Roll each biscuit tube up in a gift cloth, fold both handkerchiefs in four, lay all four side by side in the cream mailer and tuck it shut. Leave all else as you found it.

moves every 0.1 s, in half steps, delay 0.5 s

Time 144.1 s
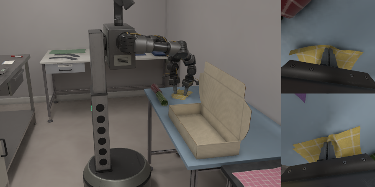C520 R583689777482598512447500415002e563588726 L566690787513599492553500585002e537596845

R502504499 L498506501
hold
hold
hold
R500496500 L498496501
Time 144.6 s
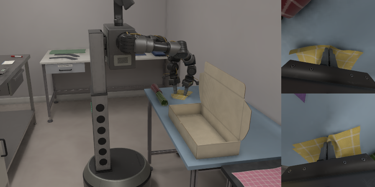C520 R583689777482598511447500415002e563588726 L566690787514599492553500585002e537596845

R500488500 L498486501
R502472499 L501470502
R501456497 L500456500
R499444498 L500446500
R499438498 L497440499e508454503
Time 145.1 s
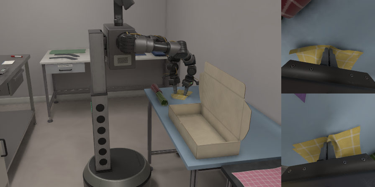C520 R583689777482598511447500415002e563588726 L566690787514599492553500585002e536596845

R500434500 L500434500
R500432500500500500500 L500434500
R499436503 L501436502
R500440504500504500500 L501440506501504502500e503444507
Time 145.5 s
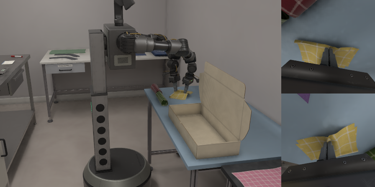C520 R583683777482598511447500415002e564584724 L566683787514599491553500585002e537593846

R500454511501512502500 L504454520501512502500e498440516
R500470520503520501500 L508470534503520501500e494456522
R499486529503528501500 L510486544503528501500e491472530
R499494533503532501500 L511494550503532501500
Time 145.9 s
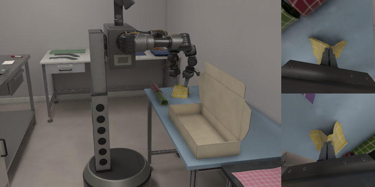C520 R583670777483598511447500415002e567574721 L566670787514599491553500585002e538584847

R498494536504532500500 L514494553503534501500
R495496535504532500500 L513494551502532499500
R497494534504534500500 L515494550504532498500
R497494534504534500500 L515494550504534498500
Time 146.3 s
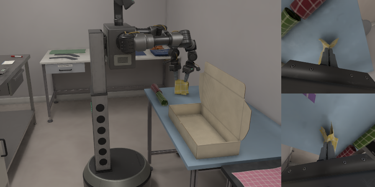C520 R583661780484598514437501423002e567569719 L568662793512599491563499578002e537573852

R496496537504534500500 L517496549504534500500
R494496537504534500500 L515496550504534500500
R497494538504534500500 L515496550504532498500
R494494537504532500500 L516494547502532499500
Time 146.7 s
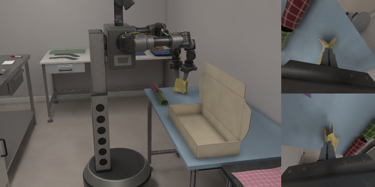C520 R583660788487597520421502439002e567572720 L571660803510599490579498561002e534570858

R494494537504532498500 L516494547502532499500
R494496537504530498500 L516494543504532498500
R497496529504526498500 L512496534503526497500
R498498520504518498500 L509496525502518499500
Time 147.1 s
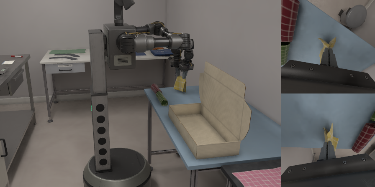C520 R582659795492596526409503460002e566574722 L574659813508599491591496541002e532568863

R498498510
R499498503500502500500 L502498504
hold
hold
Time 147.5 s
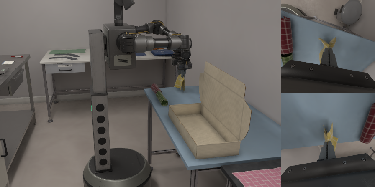C520 R581658802498596529403505478002e565576725 L577658821507599491597495522002e531566865

L500500500
hold
hold
R506500499501502493500 L507500501501500493500
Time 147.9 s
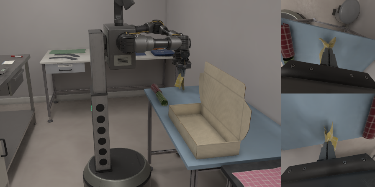C520 R581658804500596530402505484002e564576726 L578658823506599491599495517002e530565866

R514500503503502486500 L514500503503500486500e496496506
R521500504504500479500 L523500503504500479500e492496512
R528500505504500474500 L528500505504500474500e492500512
R533502505505500472500 L531502506504500470500
R535500505506500469500 L534500507504500470500
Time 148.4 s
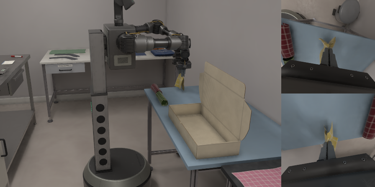C520 R581658804500596530402505483002e564576726 L578658823507599491598495517002e530565866

R530502504505500472500 L528502505505502472500
R521502504504500474500 L521502504504500474500
R504506500504500483500 L504506500503500481500
R488510498502500490500 L488510498502500490500
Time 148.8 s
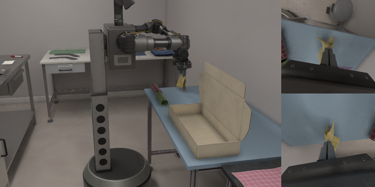C520 R586658805515594532403521484002e565576724 L583658824522597493597480516002e528565869

R479514496 L479514496
R475514493 L476516495
R473516494e500504500 L474516496
R472516495499500498500 L474514496499500498500
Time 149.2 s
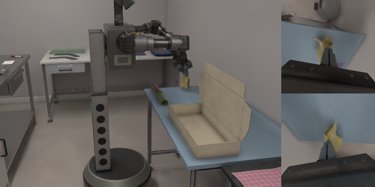C520 R591659805532588535409539485002e566577723 L588659825540592496591461515002e526568872

R472514495 L472514495
R472512497 L472514497
R479512496 L479512496502500499500
R485510496 L483508496
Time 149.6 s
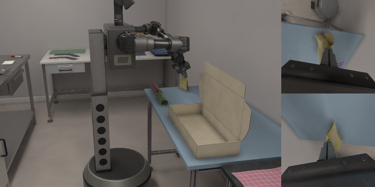C520 R588661805534587535410541485002e566579722 L585661824542591496590459515002e526570873

R492506497
L497502499
hold
hold
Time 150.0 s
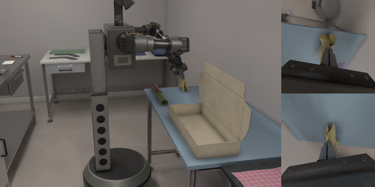C520 R582664804535587535411542485002e565581723 L579665824543590496590458515002e524573875

R500498500
hold
hold
hold
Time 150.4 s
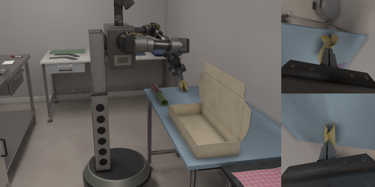C520 R581665803535587535410542485002e565581723 L577665823543590497590458515002e524573875

R500498500
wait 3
R492502497 L493502499
R483506496 L484506498e500498504
R474510496 L474512496e500502504
R470514496 L470514496
R465516494 L465514495
R466514493 L465514495
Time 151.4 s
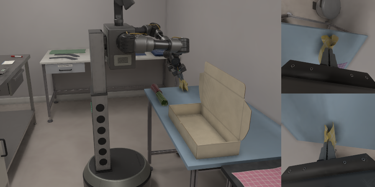C520 R581665804535587535410542485002e565581723 L577665823543590497590458515002e524573875

R466516493 L465516494
R466518493 L466518493
R467520495e496512506 L467520495
R469522494e494514507 L469522494499500503500
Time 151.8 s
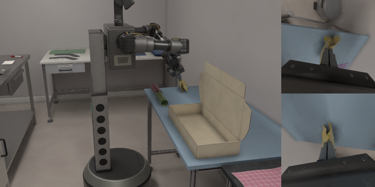C520 R576667803535587535411542485002e565583723 L573668822543590497590458515002e524574875

R472522495501500502500e495514504 L470522496
R472524495 L472522495
R474520496 L476520495
R481514495498500501500 L481516497
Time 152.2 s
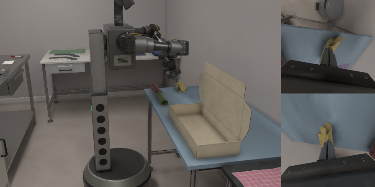C520 R569670802535587535411542485002e565586723 L566671821543590497589458515002e523576876

R490508498
L496502500
L500500500501500502500
hold
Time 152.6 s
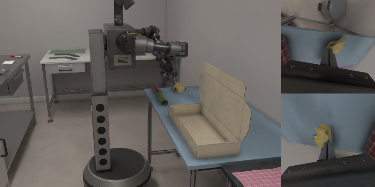C520 R563675801534587535410541485002e564589724 L560675820542591496590459515002e522580877

hold
hold
R493504499 L493504499
R488510497501500502500 L486510497
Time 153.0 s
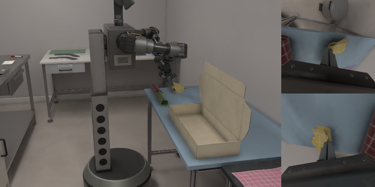C520 R561677800534587535410541485002e563590725 L558677820542591496590459515002e521582877

R479516496 L479518496498500501500
R474520496501500502500 L474522496499500503500
R470524496499500503500 L472524495e501514497
R469524494499500503500 L470524496501500502500
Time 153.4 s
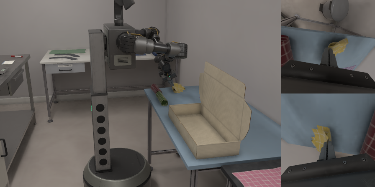C520 R561677800534587535410541485002e563590725 L558677820541591496590460515002e522582877

R471524493499500503500 L470524496499500503500
R471524493 L472522495499500503500
R476520495499500503500 L476518495499500503500
R483514496 L483514496
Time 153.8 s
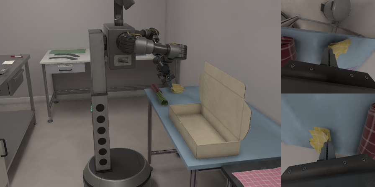C520 R557680800533588535410540485002e562593725 L554680819541591496591460515002e521585877

R492508497 L490508498
R497502499
hold
hold
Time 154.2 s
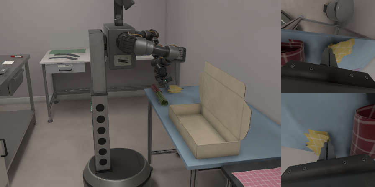C520 R551685799531588535409538485002e560598726 L547686818539592496591462515002e520589877

R498500501 L498500501500500500510
R498500501500500500510 L498500501500500500509
R497500499500500500506 L496500500
R497500499500500500508 L495498498500500500504
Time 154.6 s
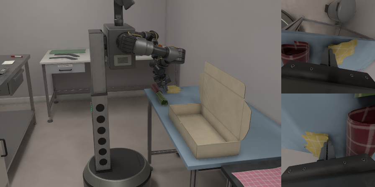C520 R549687798531589534409538485002e560599727 L546687818538592495591463515002e520590877

R496500500e500494504 L493488499
R496498500500500500505 L495476498500500500507
R495494498 L495466498500502500500
R497492497 L499464498503504501500
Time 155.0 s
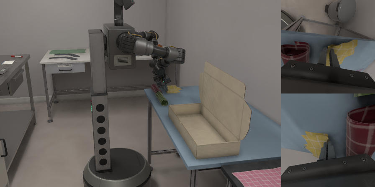C520 R549687798531589534409538485007e560599727 L545687818538592495591463515011e520590877

R497486497 L507466497504512505500
R498480494500500500504 L517472495508522508503
R498474494 L524476496508530509500
R499472494 L526480495509532511500
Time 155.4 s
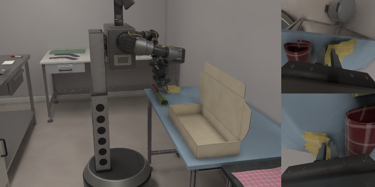C520 R548687798531589534409538485014e560599727 L544684818538592495592463515018e520589877

R503472486499498503500 L528480494509532511500
R509474476495496504503 L528478494509534511503e517460479
R519474463492494508500 L529478496511534510500e519462479
R524474455491492508500 L529478496511534510500
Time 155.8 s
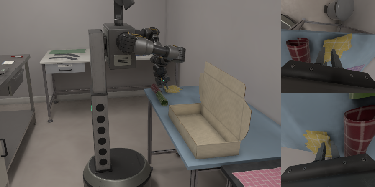C520 R547683797531589534409538485018e560597727 L546678817535594495594465504021e522582876

R526474449491492508500 L527480497509532511500
R526472449491492508504 L528478494509532511500
R528472449489490509500e521460452 L526482495509534511500
R528474449489490509500e519460453 L525486491508534509503
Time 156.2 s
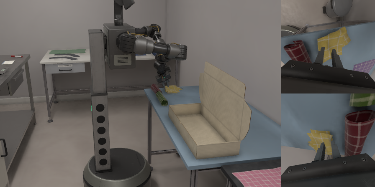C520 R548678794528590533408535482021e562593725 L552673816526596494594473479024e525575873

R524476450491490508500 L520494487505534507500
R523480453491488508500 L519500483504536505500
R519486459492484506500 L516502482503536503500
R517494464493482503500 L515502480502536504500
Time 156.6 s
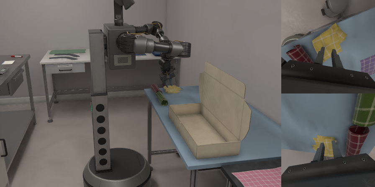C520 R554672784521593529407529475025e567587715 L558669816517598496588483456024e528569869

R514498468492480501500 L515504480502536504500
R512500468492478501500 L518504481502536504500e515492469
R512500468494478501500 L516504482502534504500
R512500468494478501500 L516502482504536505500
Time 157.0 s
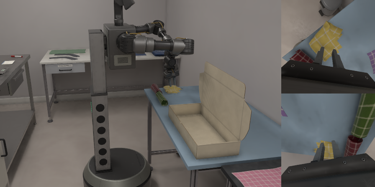C520 R559668773513596523409521464025e571579704 L562668812511599496573489433027e532567862

R512500468494478501500 L515504480504536505500
R512500468493478503500 L515504480502536504500
R513500470494480502500 L516504482502536504500
R512500473494482501500 L516502482502534504500
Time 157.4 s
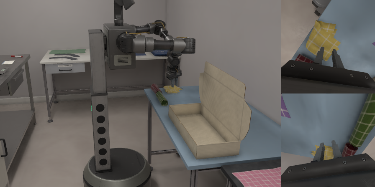C520 R561667767509598520414518452025e571577700 L565669809508600495557491418027e534566858

R508500479496484500500 L513502484502530504500
R506500484496490502500 L510502489501522502500
R503500492498496501500 L507500495503512501500
hold
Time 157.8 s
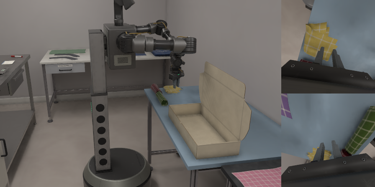C520 R564668761505598517423515438025e572576695 L568670805503600495535494407027e537565851

L500500500500500500500
L498500501
hold
hold
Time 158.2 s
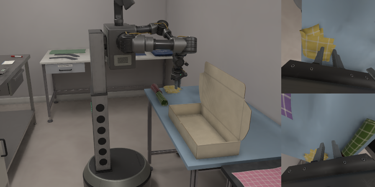C520 R566668757503599515429512431025e572575692 L571671802500600496517496402027e539565845

L502514499
L504528498502500499500
L506544498503500501500
L507550497503500501500
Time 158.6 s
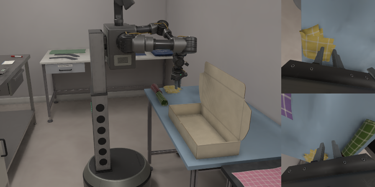C520 R566668757503599515429512431025e572575692 L571670802500600496516497401027e540565844

L507554497503500501500
L507554495
L506546498504500498500
L504536498
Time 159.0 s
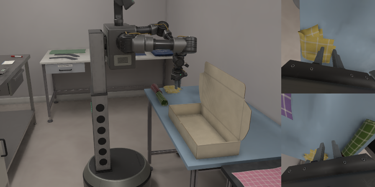C520 R566668757503599515429512431025e572575692 L571674802500600497516497401027e540567844

L502524499
L500518500500500500500e498526501
L500512500
L500508500
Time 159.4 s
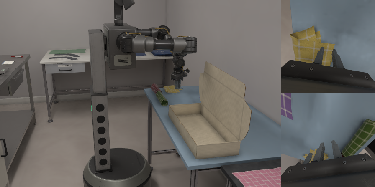C520 R566668757503599515429512431025e572575692 L573685801499600499516499401027e541576839

L500508500500500500497
L500506500500500500509
hold
hold
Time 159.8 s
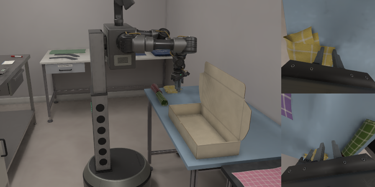C520 R566668757503599515429512431025e572574692 L573690801500600500516500401027e541582837

hold
hold
hold
L498506501500500500496
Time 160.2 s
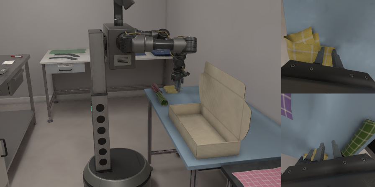C520 R566668757503599515429512431025e572575692 L573690801500600501516501401025e541582837

L499506503
hold
hold
hold
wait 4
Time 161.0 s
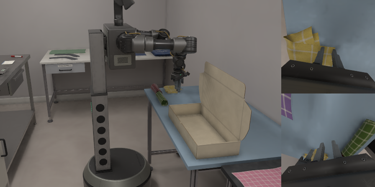C520 R566668757503599515429512431025e572575692 L573690801500600501516501401026e541582837

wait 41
L498506501497500499495
L499506503
L499506503498500501494
L499506503500500500496
L499506503500500500494
L499506503
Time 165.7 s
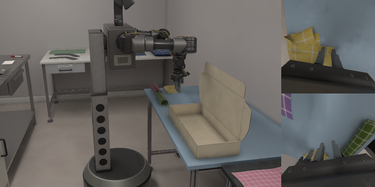C520 R566668757503599515429512431025e572575692 L573690801500600501516501401022e541582837

L500506504498500501497
hold
L500506504499500498497
L498506505
